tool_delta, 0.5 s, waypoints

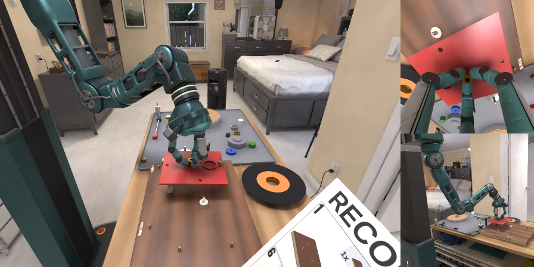R -25 310 438, 0 100 1, -61 -1 79, 10, tips 0 -12 152, 12 7 151, -13 7 152. Base. Camera 423, 0 47 88, 100 1 0

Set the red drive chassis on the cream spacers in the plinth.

R512477511501500500498t500521488i476488483m527484480 B500500500
